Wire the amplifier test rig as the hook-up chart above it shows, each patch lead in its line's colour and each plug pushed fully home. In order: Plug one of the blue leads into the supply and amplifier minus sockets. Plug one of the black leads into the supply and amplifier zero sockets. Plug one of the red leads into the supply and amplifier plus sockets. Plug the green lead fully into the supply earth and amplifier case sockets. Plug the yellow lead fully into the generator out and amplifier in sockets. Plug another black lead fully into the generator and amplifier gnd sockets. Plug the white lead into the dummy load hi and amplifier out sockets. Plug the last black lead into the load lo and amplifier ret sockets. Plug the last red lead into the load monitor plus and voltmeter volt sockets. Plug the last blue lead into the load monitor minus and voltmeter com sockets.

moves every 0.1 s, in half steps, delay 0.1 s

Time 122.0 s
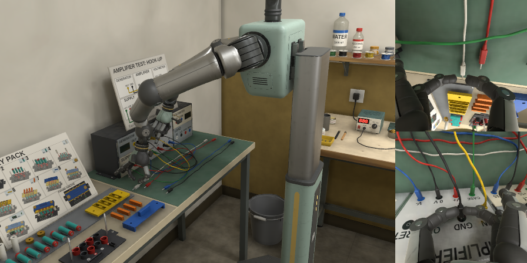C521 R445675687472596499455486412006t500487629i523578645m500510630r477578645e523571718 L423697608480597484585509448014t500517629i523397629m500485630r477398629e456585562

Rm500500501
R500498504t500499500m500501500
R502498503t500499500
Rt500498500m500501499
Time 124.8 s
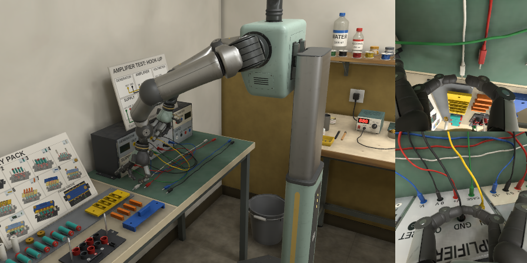C521 R446674685473596501448486415000t500493630i523603629m500506633r477602629e523571717 L424697608480597484585509448014t500517629i523397629m500485630r477398629e456585562

R507488496499506503500t500493499m500505498
R534482488500516500500t500489499m500508498
R573478479502534499500m500508499e516494523
R599482492502550499500t500495500m500505500e525500532 Le497494506
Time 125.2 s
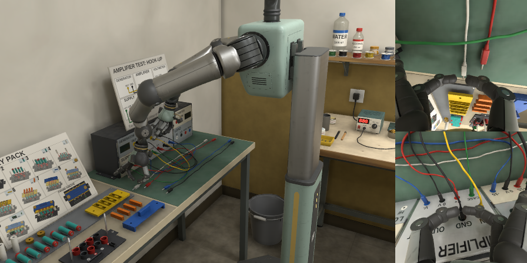C521 R452671683473596505437486423010t500485629i523603629m500512631r477603629e525570721 L422697608480597484585508448014t500517629i523397629m500485630r477398629e456585562

R610492528502560499500e536512539
R605508560501566497500m500501500e544514546
R590520582499566498500
R582528592501566497500
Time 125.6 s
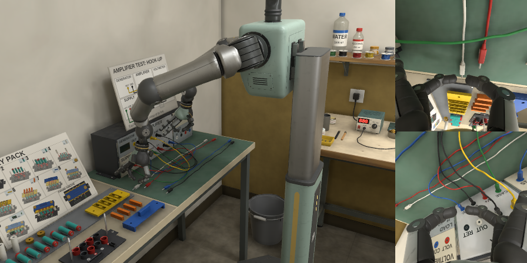C521 R474672694479596516409487460014t500483629i523603629m500515631r477603629e535573731 L424697608480597484585509448014t500517629i523397629m500485630r477398629e455584562

R580526593500566496500
R580526588501566497500e552516535
R580530593501566497500e554512534
R573540589501564497500e546518525
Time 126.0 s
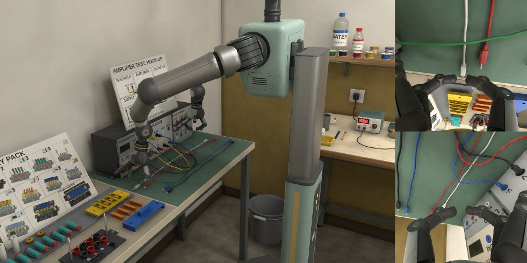C521 R491679715492597524401489509014t500483629i523603629m500515631r477603629e547576740 L423697608480597484585509448014t500517629i523397629m500485630r477398629e455584562

R559550584501562497500e535526513
R541558569501554497500e519530501
R525558552502542499500
R514550538502528499500
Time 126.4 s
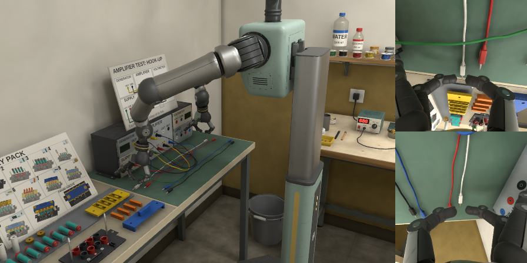C521 R501691731504597525413491548014t500483629i523603629m500515631r477603629e553582742 L423697608480597484585509448014t500517629i523397629m500485630r477398629e455584562

R508538526
R503524514500502500500
R503510505
R500500500501500502500
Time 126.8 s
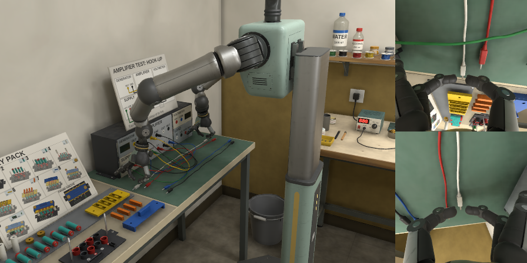C521 R502697735506597525415492553014t500483629i523603629m500515631r477603629e553585740 L423697608480597484585509448014t500517629i523397629m500485630r477398629e455584562

hold
hold
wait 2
R501498497
hold
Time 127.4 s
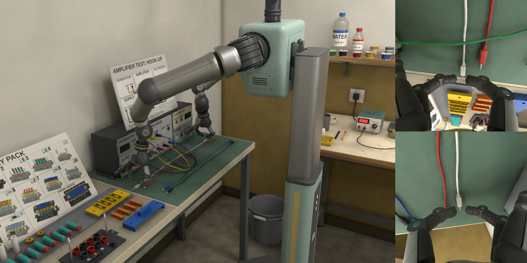C521 R501697735505597525416491553014t500483629i523603629m500515631r477603629e553585740 L423697608480597484585509448014t500517629i523397629m500485630r477398629e455584562

hold
hold
R503510498 L503510501500496500500
R503522498 L503522501500494500500
R502530499500502500500 L503528501500494500500
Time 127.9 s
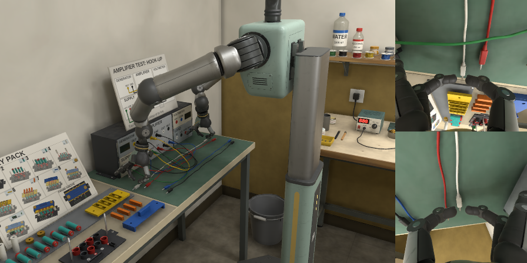C521 R501699735505597525416491553014t500483629i523603629m500515631r477603629e553587740 L423699608481597483586508449014t500517629i523397629m500485630r477398629e456586564

R502528499 L502528499500494500500
R501522497 L503522498
R501514497500500500500 L503514501
R502506499 L503510501501500502500
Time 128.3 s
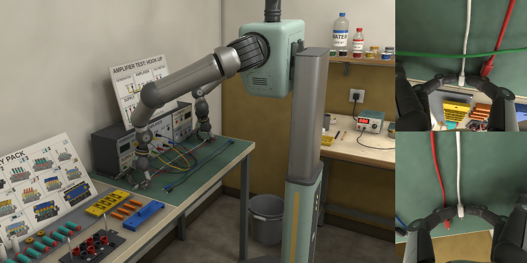C521 R501705734506597525416491554014t500483628i523603629m500515631r477603629e552590737 L423704609482597482587508452014t500517629i523397629m500485630r477398629e457588566

hold
Rt500499502
Rt500500502m500498500 L503508501t500499501m500502500
Rt500503502m500495500 Lt500495501m500505500
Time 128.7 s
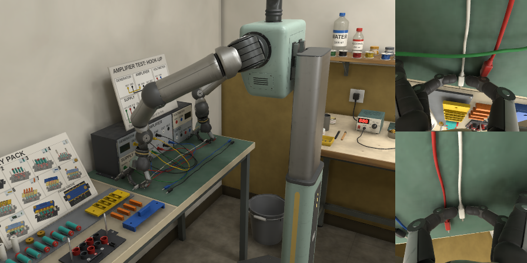C521 R502705734506597525416492554013t500484627i523603629m500515631r477603629e552590737 L423704608482597482587508452014t500516628i523397629m500485630r477398629e457589567

hold
Rm500495500 Lm500505500
Rt500499501m500498499 Lt500501500m500501500
Rt500501499i500499501m500495497r500498502 Lt500499499i500501501m500503498r500501501
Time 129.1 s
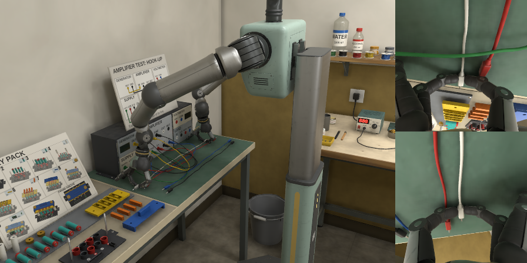C521 R502705734506597525416492553008t500486628i523603629m500512631r477603629e552590737 L424704608482597482587508452008t500514629i523397629m500488631r477398629e457589567

Rt500504498i500495504m500492495r500494505 Lt500497498i500505504m500506496r500506505
Ri500493506m500491495 Lt500495498i500506505m500508495
Rr500494505 Li500506505m500507496r500506505
Ri500494505m500493496r500494505 Li500506505m500506497r500506505
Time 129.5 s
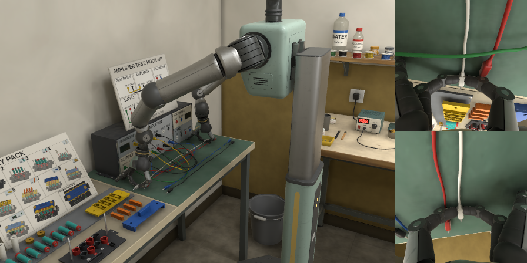C521 R502705734506597525416492553007t500486627i523598633m500510630r477598633e552590737 L424704608482597482587508452007t500515628i523402633m500490629r477402633e457589567

Ri500494505r500494505 Lt500495499i500506505r500506505
Ri500493505r500493505 Li500507505r500507505
Ri500492506 Lr500506504
Li500507505r500503502
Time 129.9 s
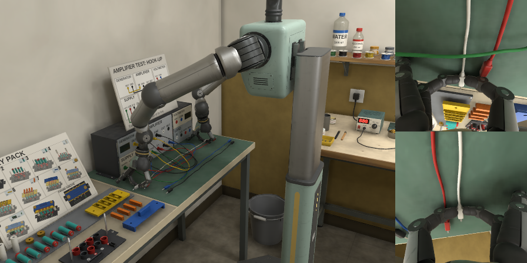C521 R501705734506597525416491553006t500486627i523596635m500510630r477590639e552590737 L423704609481597483587508452006t500514628i523406636m500490630r477410639e457589566

Rr500497502 Lm500507497r500504502
Rr500496502
Li500507504
Li500506504r500504502
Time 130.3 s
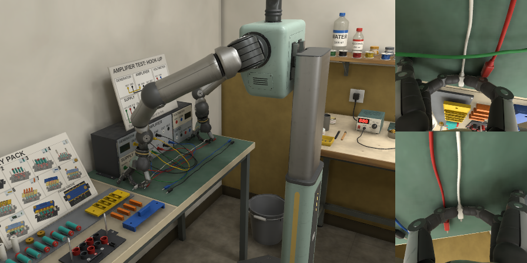C521 R501705734505597525416490554006t500486627i523595636m500510630r477585642e552590738 L423704609480597483587509452006t500514628i523407637m500490630r477414642e457589566

Rt500506498m500491495r500497501 L505506497t500495498m500509495r500504502
R505490497t500511495i500496503m500483489r500498501 L509492495t500489494m500517489r500502501
R509474495t500517490m500475481r500498501 L512470493t500484489i500504503m500526480r500502501
R516454491t500517489i500497502m500474479r500497501e506474515 L526444485t500482488i500504503m500527478r500502501
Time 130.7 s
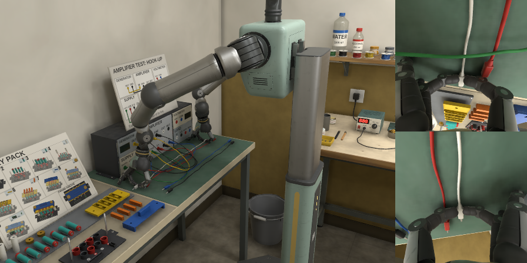C521 R501703734505597525416491554006t500487628i523592638m500510630r477583643e553589739 L424703608481597483587509452005t500513628i523410639m500490630r477417643e457587564

R526440481500498500500t500514492i500497502m500477484r500495502e512466521 L546428476500502500500t500484490i500502501m500525482r500504502
R545436470498482501500t500510495i500496503m500482489r500494503 L568430462500520500500t500487493m500520487r500505502
R560442459499460503500t500509496m500485491r500495502 L583440451502542499500t500487492m500521485e501460417
R570450453498448505500t500511494i500499501m500482488r500497501 L593448445502552499500t500486491i500502501m500524483e509462410
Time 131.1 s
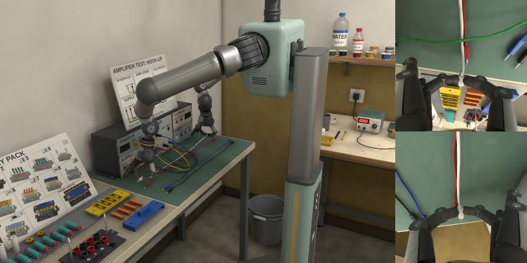C521 R510690728500597525409490540005t500487628i523588641m500510630r477577645e561581746 L438687601478597487579510439005t500512628i523413641m500489631r477422645e456579548

R575460451498446505500t500513492m500479485r500499500 L598454449502554499500t500484489i500504502m500526480e516470418
R574464449498448505500t500514490m500476482r500501500 L593452482502554499500t500482487m500528477
R566466446496448505500t500516489m500474480 L583446524502554499500i500503502
R518478455496446505500t500518488i500501499m500472477r500501500 L558448566500554500500i500503501
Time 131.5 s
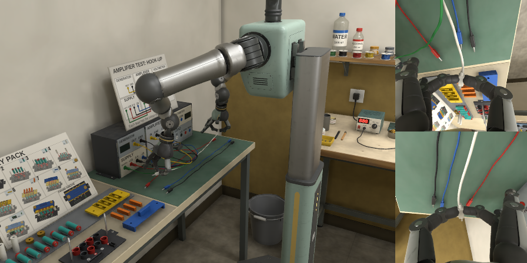C521 R524682718488597522401486506005t500487628i523588641m500510630r477577646e577576753 L455678596475597497552511415005t500512628i523416643m500489630r477423645e458573536

R461494472498446505500 L529458596500552500500
R421506487498446505500e477494497 L510464611502552499500e475486578
R406512500497446506500i500497501e475492496 L507464613502554499500t500483488i500503501m500528478
R404512506497446506500 L507464611502554499500i500503501
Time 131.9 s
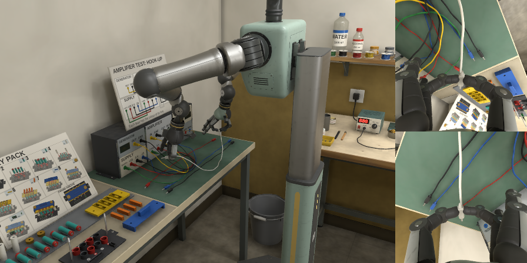C521 R511682713475596512409481462005t500487628i523588641m500510631r477577646e574575752 L461668621476597509509512401005t500512628i523420644m500489630r477423645e453570551

R410514507497446506500i500495503 L510462611502554499500i500503501
R411516509497446506500i500494503 L507462611503554501500i500502501
R412518515498446508500 L503466611504552500500
R420522520498450508500e454502484 L490480604503550501500t500486491i500503501m500523483r500502501e499486563
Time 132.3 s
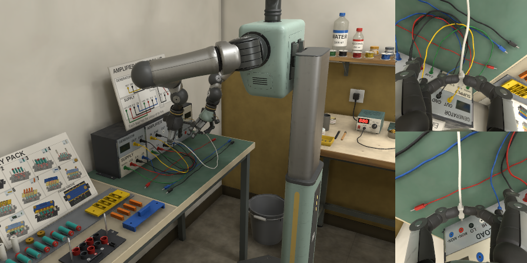C521 R493685714469595500429477433005t500487628i523582644m500510631r477577646e567576750 L462661642481596518473513405005t500512628i523422645m500489631r477423645e451568566

R428524522498454505500 L474492597503548501500t500488492m500520486e501488559
R441524522500466504500i500498501 L464506575502538499500t500486491i500501500m500523484r500501500
R456522520499480503500t500517488i500497501m500472478 L459514553502522499500t500485490i500499500m500525481r500499500
R470516517501490502500t500513491i500496501m500476483r500498500 L463518532503510501500
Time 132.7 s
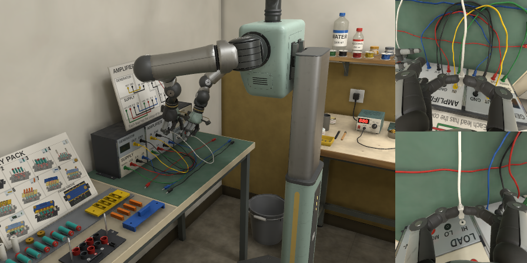C521 R478691719467594490453474416005t500487628i523579645m500510631r477577646e558577746 L456660662488596524445514418005t500512628i523425646m500490631r477424646e452567577

R479512512t500510494i500495502m500481488r500496501 L473516517t500488492i500501501m500521485r500501501
R490506506t500508496m500485491r500497501 L485508506t500491495i500503501m500516490r500503501
R496500500i500499500r500501500 L496502500t500492495i500501500m500515491r500501500
Rt500508495i500502499 Li500499500
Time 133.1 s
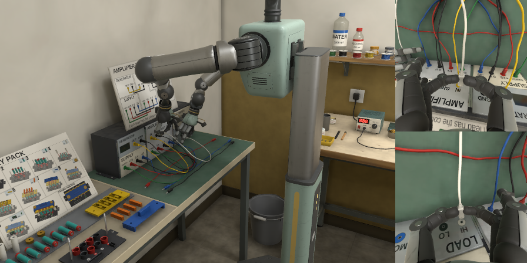C521 R474693722467594489456474414005t500487628i523574646m500510631r477574646e555578744 L450663666488596525443514419005t500513628i523425646m500490631r477425647e452568579

hold
hold
Rr500501499 Li500499499r500498499
hold
L501500497
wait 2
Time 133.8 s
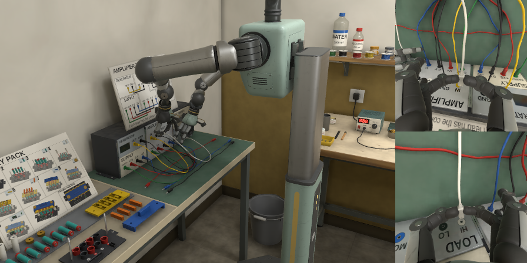C521 R474693722467594489455475414005t500487628i523576645m500510631r477577645e555579744 L450663666488596525443514419005t500513628i523423645m500490631r477423645e452568579

L502498496
hold
R500500500
R495502503499500503500
R491504505
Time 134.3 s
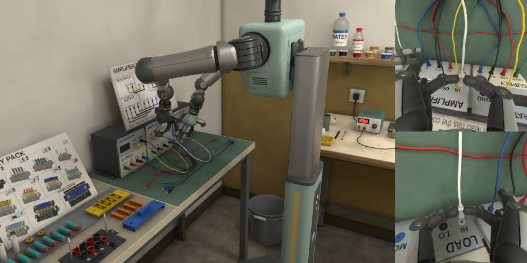C521 R473693722466594489456474414005t500487628i523576645m500510631r477577645e555579744 L451663666488596525443514419005t500513628i523423645m500490631r477423645e452568579

R490506506
R489506504
R488506502
R488502502
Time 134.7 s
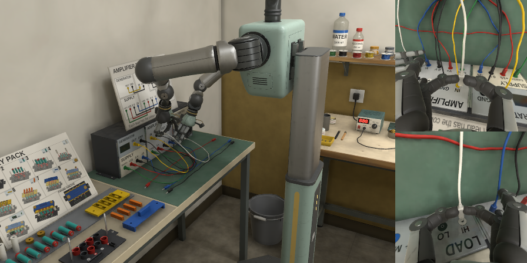C521 R470695724466593489456474414005t500487628i523576645m500510631r477577645e553580742 L450663666488596525443514419005t500513628i523423645m500490631r477423645e452568579

R491498505
R492496507t500509495i500501500m500484490r500501500
R491496505t500511493m500481487
R491496505t500513492m500478485
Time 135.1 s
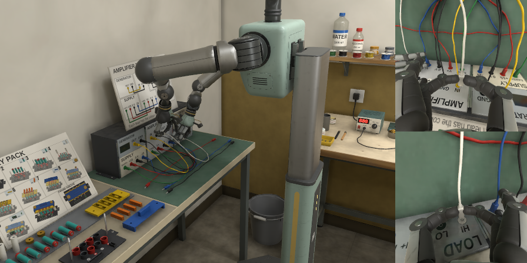C521 R469695725466593489456474414005t500487628i523578645m500510631r477578645e552581742 L451663666488596525443514419005t500513628i523423645m500490631r477423645e452568579

R493496504501502502500t500515490m500475482
R493498504t500516489m500473479
Rt500518487m500471476
hold
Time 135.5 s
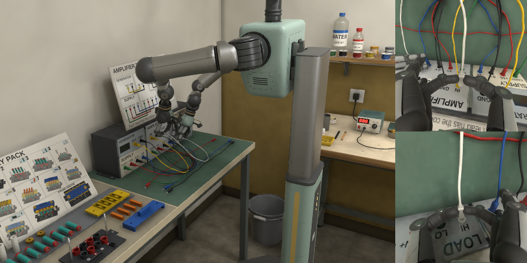C521 R468695725466593489456473414005t500487628i523578645m500510631r477578645e552581741 L451663666488596525443514419005t500513628i523423645m500490631r477423645e452568579

Rm500471477
Rt500514491i500505497m500476483r500505498
R497496502t500505496i500514492m500490493r500514492
R498496501t500498500i500518489m500502499r500518489
Rt500497501i500518489m500504500r500516489
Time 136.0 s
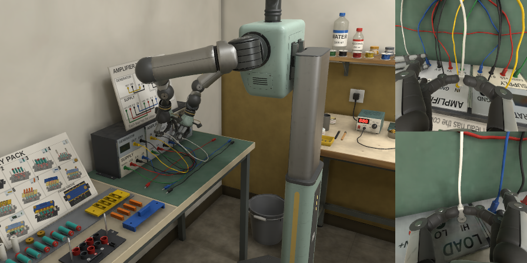C521 R468695725466593489456473414006t500487628i523589639m500511630r477589639e552581741 L451663666488596525443514419005t500513628i523423645m500490631r477423645e452568579

R501498502t500496501i500513490m500505500r500514490
R502498499r500508494
R505498497m500501500r500505496
R506496494t500500501i500502498
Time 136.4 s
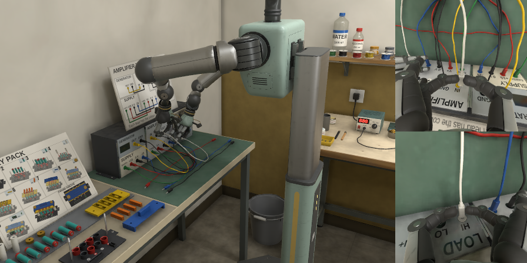C521 R468695725465593489455474414014t500484629i523601630m500515631r477602630e552581742 L450663666488596525443514419005t500513628i523423645m500490631r477423645e452568579

R510496490499506498500t500501500m500499500
R514494485499512498500t500501500
R518496483499510498500
R518496483t500501500m500499500
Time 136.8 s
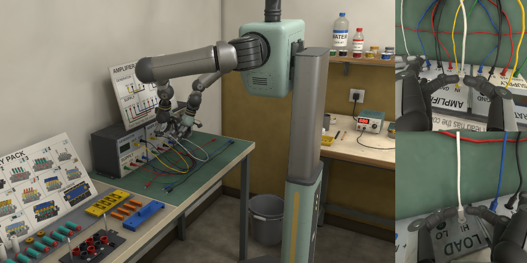C521 R470695723466593490451474417013t500484629i523602629m500515631r477603629e554581743 L450663666488596525443514419005t500513628i523423645m500490631r477423645e452568579

R514498488t500505500m500495500e496494500
Re492494498
Rm500495500
Rt500504500m500495500
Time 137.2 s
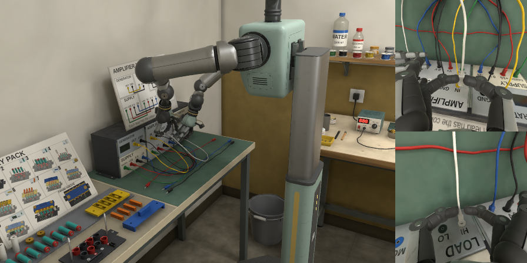C521 R472694722466594491450473418005t500488629i523602629m500511631r477603629e554580743 L451663666488596525443514419005t500513628i523423645m500490631r477423645e452568579

R500498500t500504500m500495500
R497498502m500495500
R492496502t500504500m500495500
R489496504t500504500m500495500
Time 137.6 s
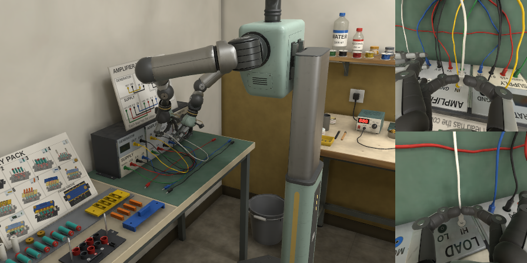C521 R471694722466594490450473418000t500491629i523602629m500506631r477603629e553580743 L451663666488596525443514419005t500513628i523423645m500490631r477423645e452568579

R485494506t500505499m500494499
R480492509t500501499m500497498
R475492512501502502500t500504497i500499501m500492495r500497502
R473492513t500507495i500497503m500488491r500494505
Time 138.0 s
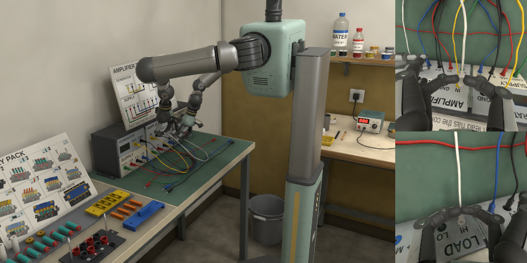C521 R470694723467594490450474418000t500491630i523602629m500506632r477603629e552580742 L451663666488596525443514419005t500513628i523423645m500490631r477423645e452568579

R480494509t500508495i500494505m500486491r500494505
Ri500494505r500494505
Ri500494505r500494505
Ri500494505r500493505
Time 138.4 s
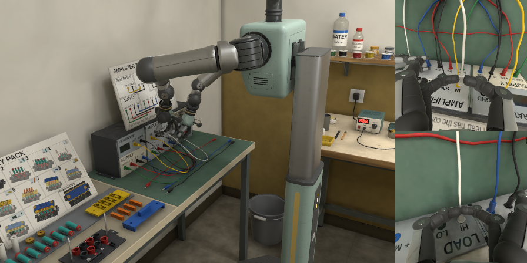C521 R469694723467594490449474418000t500491629i523597633m500505632r477596635e551580741 L451663666488596525443514419005t500513628i523423645m500490631r477423645e452568579

R481492506i500494504m500487491r500494504
R493484499501504502500t500505496i500498501m500491493r500499501 L501500506
R510474490501510502500t500498499i500505496m500501497r500507495 L506500515
R541466475502526499500t500493500i500510493m500509498r500511492 L511498524
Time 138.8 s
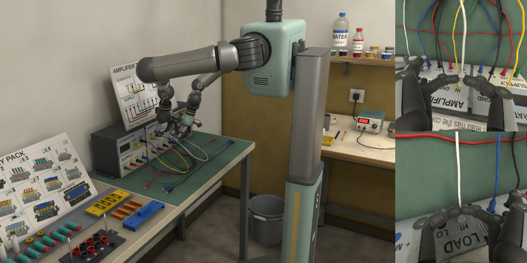C521 R470693723467594492447474419000t500491630i523592637m500505632r477591638e553579743 L451663667488596525443514419005t500513628i523423645m500490631r477423645e452569580

R572460464502546495500t500492500i500510492m500511500r500508494 L516496528
R592464464502558492500i500506495m500509501r500507494e540490521 L524496535
R597472473503560494500 L525496541
R600480485503562494500i500503497r500502498 L524498546498502501500
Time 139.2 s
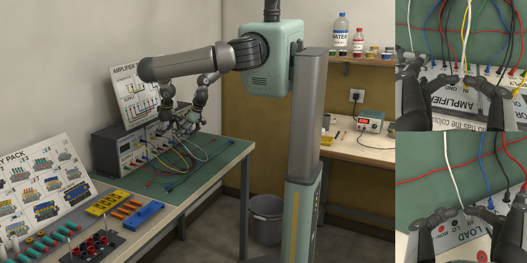C521 R485685717469595504422477442012t500484629i523600631m500514630r477601631e563577748 L454663674488596525443514419005t500513628i523423645m500490631r477423645e454569589

R602490493502562492500 L521500550e519498558
R602496498501562490500 L521500553
R604498501502564492500r500502498 L521500550
R605502503502564492500r500503497e518508504 L516508544
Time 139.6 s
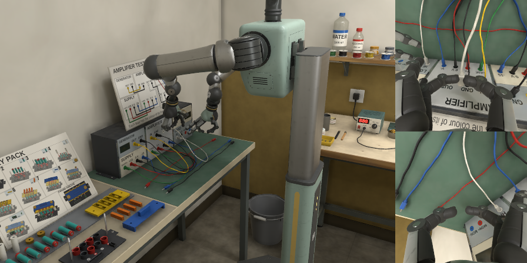C521 R511684717482596519402484490014t500483629i523600631m500515630r477600631e571579750 L459664688488596524442513419005t500513628i523423645m500490631r477423645e459570601

R603504504502562492500e515508503 L507516537
R596516512502562492500e518514499 L499524526
R586532518502560492500e521518500 L491526517
R567542522502552492500 L487526510
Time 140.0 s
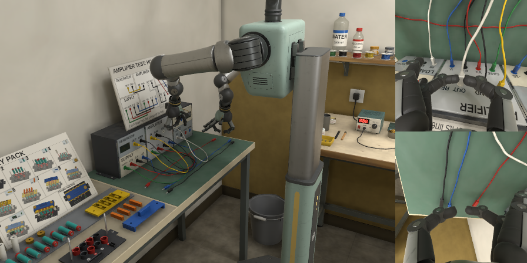C521 R532688720498597525407489535014t500483629i523600631m500515630r477600631e576582751 L459669694488596524442513419005t500513628i523423645m500490631r477423645e463573608

R545546523502542495500 L488522507
R525540520501524497500 L490516503
R515530514 L494512501
R508516507
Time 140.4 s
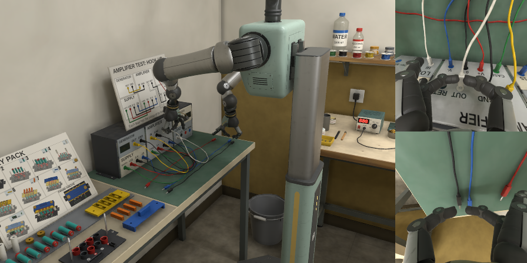C521 R539697725505597525416491553014t500483629i523600631m500515630r477600631e579585750 L457673696488596524442513419005t500513628i523423645m500490631r477423645e464575610

R503504501500500500500 L501500497
hold
hold
hold
hold
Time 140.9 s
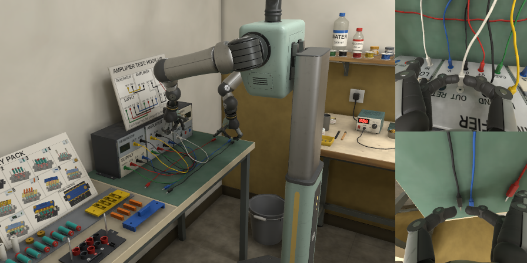C521 R539698726505597525416491553014t500483629i523600631m500515630r477600631e579586750 L457673696488596525442513420005t500513628i523423645m500490631r477423645e464575610

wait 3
L497498499
R500498496 L495500503
L493502504
L493504504
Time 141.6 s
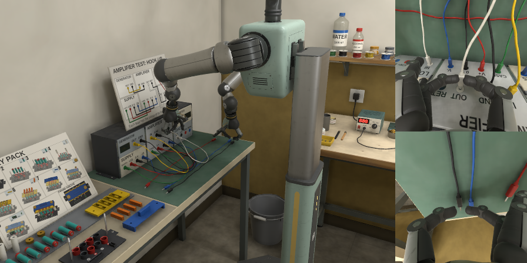C521 R539698725505597525416491553014t500483629i523600631m500515630r477600631e579586750 L455674697488596525442513420005t500513628i523423645m500490631r477423645e465576611

L493506504
L491504505503500501500
L491500505
L492496502
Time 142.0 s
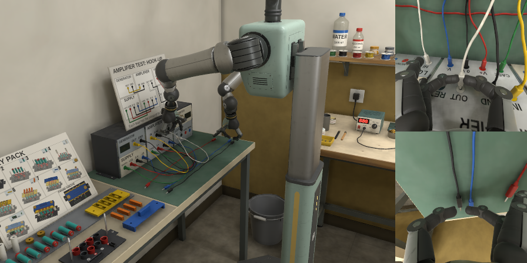C521 R539698726505597525416491553014t500483629i523600631m500515630r477600631e579586750 L454675699488596525442514420005t500513628i523423645m500490631r477423645e466576612

L492496502500500500500
L490496503t500490494m500518488
R500498500 Lt500488493m500520486
Lt500486491m500523483
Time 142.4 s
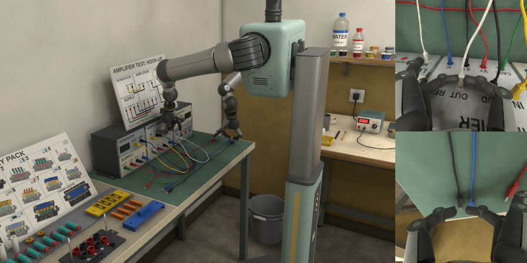C521 R539697725505597525416491553014t500483629i523600631m500515630r477600631e579586750 L452675699488596525442514420005t500513628i523423645m500490631r477423645e467576613

Lt500485490m500525481
Lt500483489m500527478
L497498499t500486491m500523483
Lt500495497m500509495
L497498499t500501500m500501500
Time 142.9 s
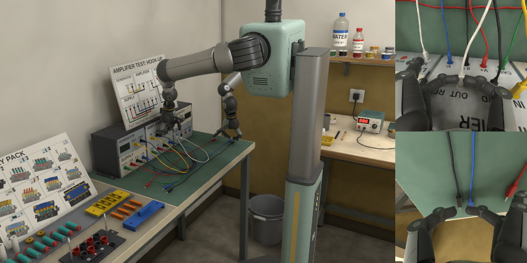C521 R539697726505597525416491553014t500483629i523600631m500515630r477600631e579586750 L452675700488596525442514420005t500513628i523423645m500490631r477423645e467576613

Lm500499500
Lt500501500
L501498497t500501500m500499500
Lt500503500i500498499m500498500r500498499
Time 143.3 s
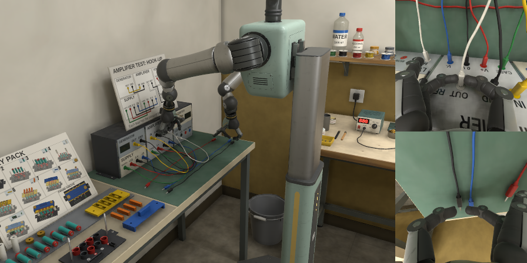C521 R539697726505597525416491553014t500483629i523600631m500515630r477600631e579586750 L452675700488596525442514420008t500514629i523423645m500488631r477423645e467576613

L502496495m500498499
L503496494500498500500
L511496491500492500500t500500499r500498499
L519496489500486500500t500499500r500499500
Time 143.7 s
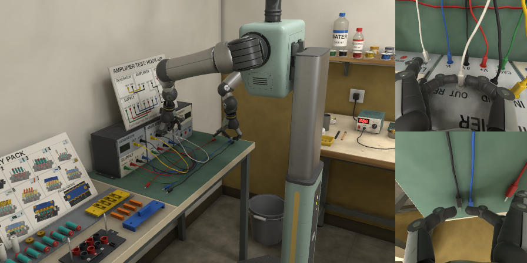C521 R539697726505597525416491553014t500483629i523600631m500515630r477600631e579586750 L452674699488596525443514419013t500516628i523421644m500486630r477421644e466576613

L523498487i500491496r500491496
L523500487500496500500t500498501i500476485m500501500r500477485
L515500489t500495501m500505501
L506498494m500505500
